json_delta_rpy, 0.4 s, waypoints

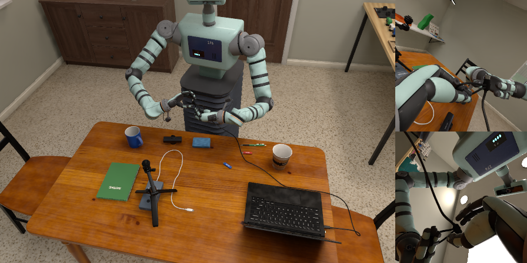R 414 60 291, 9 99 9, -89 4 46, 28, tips 13 19 105, 18 59 105, 4 60 105. L 432 88 260, -49 -86 -17, -87 49 0, 0, tips 14 -35 106, 21 -39 105, 4 -36 104. Base. Camera 1402 538 1151, -65 -30 -69, -39 92 -4

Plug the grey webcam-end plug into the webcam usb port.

{"right": {"position": {"x": 1.1, "y": 2.6, "z": 0.0}, "rotation": {"roll": 0.0, "pitch": -0.1, "yaw": -0.1}, "grip": 0.31, "thumb": {"thumb_x": 0.0, "thumb_y": 1.3, "thumb_z": -0.2}, "index": {"index_x": 0.0, "index_y": -0.6, "index_z": -0.3}, "middle": {"middle_x": 0.0, "middle_y": -1.0, "middle_z": 0.7}}, "left": {"position": {"x": 0.2, "y": -0.3, "z": -0.5}, "thumb": {"thumb_x": 0.7, "thumb_y": -19.4, "thumb_z": -7.0}, "index": {"index_x": -4.1, "index_y": 10.7, "index_z": -5.3}, "middle": {"middle_x": -0.3, "middle_y": 1.6, "middle_z": -1.0}}, "base": {"forward": -0.1, "left": -0.6, "turn_left": 0.0}}
